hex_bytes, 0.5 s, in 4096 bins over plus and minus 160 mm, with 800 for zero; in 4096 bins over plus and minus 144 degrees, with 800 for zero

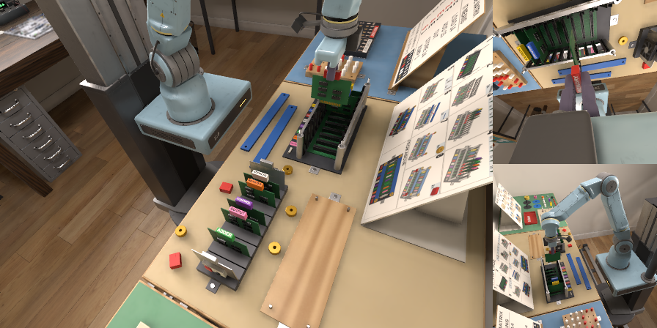R 152 353 552, 0 100 0, -47 0 -88, 9. Base. Camera 567, -9 76 65, 99 11 0

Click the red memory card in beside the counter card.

8A145789F800800800FFF800800800
